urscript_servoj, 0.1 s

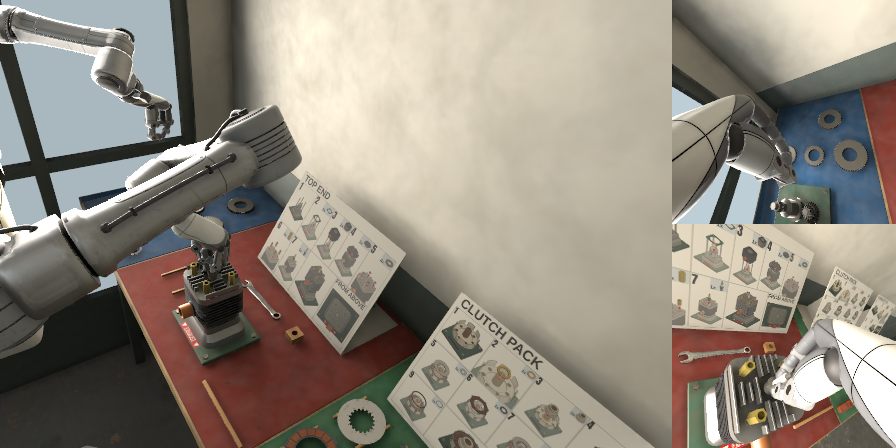R joints 107 21 -100 110 -101 91 -29, 459 10 1050, 0 0 -100, 75 -66 0, 0, tips 17 39 134, 19 61 135, 7 47 73, -11 44 65. L joints 87 104 -83 122 -110 69 -107, 504 439 1169, 0 0 -100, -87 -50 0, 0, tips 19 -44 122, 20 -57 124, 7 -47 74, -11 -45 65. Torso joints 822. Base. Camera 155 -748 1757, 53 62 -58, 80 -59 11
servoj([1.8760, 0.3665, -1.7537, 1.9112, -1.7557, 1.5816, -0.5075]) # right
rq_move(255) # right
set_thumb([0.017, 0.039, 0.134]) # right
set_index([0.019, 0.061, 0.135]) # right
set_middle([0.007, 0.047, 0.073]) # right
set_ring([-0.011, 0.044, 0.065]) # right
servoj([1.5169, 1.8238, -1.4569, 2.1268, -1.9169, 1.2055, -1.8649]) # left
rq_move(255) # left
set_thumb([0.019, -0.044, 0.122]) # left
set_index([0.020, -0.057, 0.124]) # left
set_middle([0.007, -0.047, 0.074]) # left
set_ring([-0.011, -0.045, 0.065]) # left
set_torso([0.822])
set_base([0.000, 0.000, 0.0000])

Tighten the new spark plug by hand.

servoj([1.8232, 0.3188, -1.7346, 1.7255, -1.5402, 1.7037, -0.2432]) # right
set_thumb([0.018, 0.056, 0.129]) # right
set_index([0.021, 0.045, 0.129]) # right
set_middle([0.007, 0.047, 0.071]) # right
set_ring([-0.011, 0.045, 0.062]) # right
servoj([1.5165, 1.8233, -1.4572, 2.1258, -1.9163, 1.2044, -1.8653]) # left
set_thumb([0.019, -0.046, 0.121]) # left
set_index([0.020, -0.055, 0.123]) # left
set_ring([-0.010, -0.045, 0.066]) # left
set_base([0.000, 0.000, 0.0003])
